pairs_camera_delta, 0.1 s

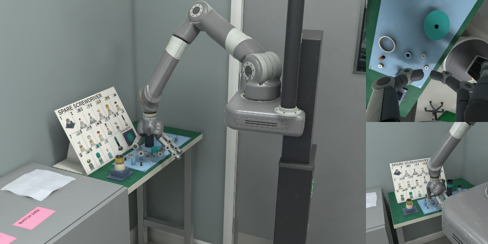R -141 149 2146, 0 94 33, 100 2 -4, 13, tips 0 -19 158, 30 125 157, 0 17 160, -30 123 159. Base. Camera 899, 0 -94 -34

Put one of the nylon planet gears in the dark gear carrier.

position x=+0 y=+7 z=+2 grip=+1 thumb thumb_x=+0 thumb_y=+0 thumb_z=+0 index index_x=+0 index_y=+0 index_z=+1 middle middle_x=+0 middle_y=+0 middle_z=+0 ring ring_x=+0 ring_y=+3 ring_z=-2 | base forward=+0 left=+0 turn_left=+0.0
